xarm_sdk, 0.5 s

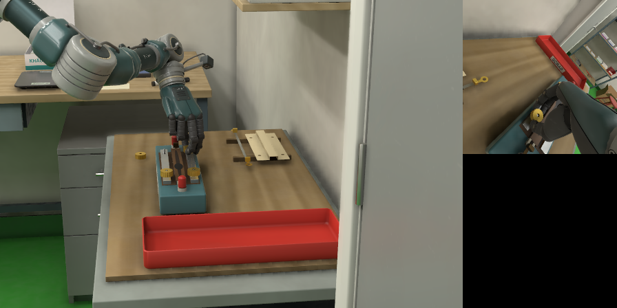R 500 -148 81, -1 0 -100, 36 -93 0, 17, tips 15 29 124, 24 62 125, 6 61 125, -10 40 63, -21 39 57. Base. Camera 414 -1785 623, 10 94 -32, 99 -11 0
arm.set_servo_cartesian([499.8, -147.9, 80.6, -179.9, 0.7, 21.2])
arm.set_gripper_position(154)
arm.move_thumb(15.3, 29.5, 124.1)
arm.move_index(24.0, 62.4, 125.5)
arm.move_middle(6.2, 61.3, 124.9)
arm.move_ring(-9.8, 40.1, 63.5)
arm.move_little(-21.0, 39.0, 56.9)
base.move(0.0, 0.0, 0.0)

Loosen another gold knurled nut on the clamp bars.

arm.set_servo_cartesian([499.9, -147.8, 80.3, -179.6, 0.4, 80.4])
arm.set_gripper_position(5)
arm.move_thumb(14.3, 46.7, 119.2)
arm.move_index(22.8, 53.5, 122.3)
arm.move_middle(6.1, 54.6, 122.1)
arm.move_ring(-9.8, 39.9, 58.7)
arm.move_little(-20.5, 39.1, 53.3)
base.move(0.0, -0.1, 0.0)
